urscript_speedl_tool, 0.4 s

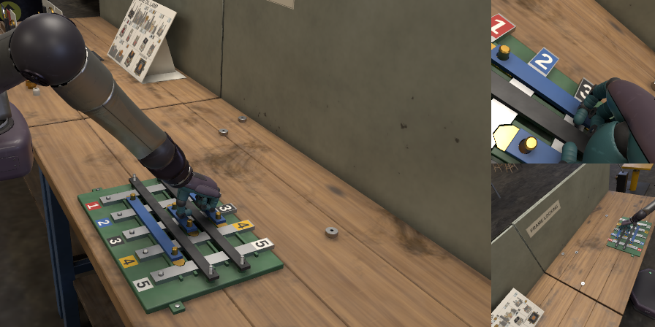R -78 676 1067, -4 100 6, 83 0 56, 13, tips 17 27 106, 18 65 107, 7 45 63, -10 43 56, -22 42 51. Base. Camera 702, 2 45 89, 100 -5 0

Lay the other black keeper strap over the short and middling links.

speedl(in_tool([0.000, 0.000, 0.000, 0.00, 0.00, 0.00]), a=5)
rq_move(190)
set_thumb([-0.001, -0.004, -0.003])
set_index([-0.003, 0.008, -0.002])
set_middle([0.000, 0.000, 0.012])
set_ring([0.000, 0.001, 0.011])
set_little([-0.001, -0.001, 0.005])
set_base([0.000, 0.000, 0.000])
